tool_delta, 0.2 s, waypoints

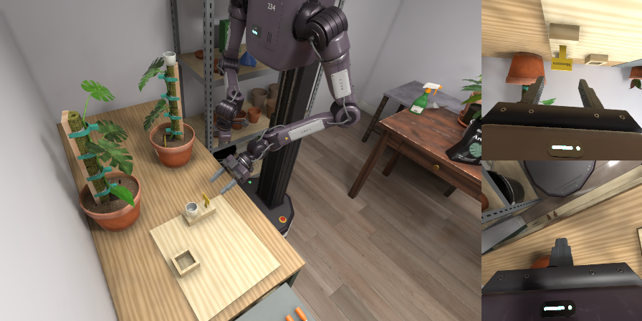R -31 749 904, -10 98 17, 22 19 -96, 0. L -29 753 665, -70 46 -55, 61 -2 -79, 62. Base. Camera 1665, 5 68 73, 100 -8 0

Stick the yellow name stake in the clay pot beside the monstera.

R532440573513527507501 L500500500 B500500500
